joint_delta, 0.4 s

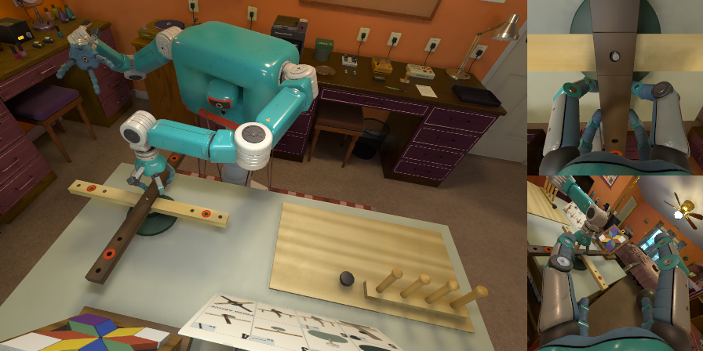R joints -2 54 33 131 116 -55 66, 372 -311 1114, 57 82 -7, 82 -57 -8, 126, tips 0 -73 123, 72 0 123, 0 72 123, -72 0 123. L joints 83 22 -68 80 -98 92 46, 474 18 883, 1 0 -100, 89 -46 1, 50, tips 0 31 122, 32 0 122, 0 -32 122, -32 0 122. Torso joints 388. Base. Camera 802 525 1510, -63 -29 -72, -49 87 8

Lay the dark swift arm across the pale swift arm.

R499500501501500500500500 L500500498502497498502485t500470485i457500473m500542473r542500474
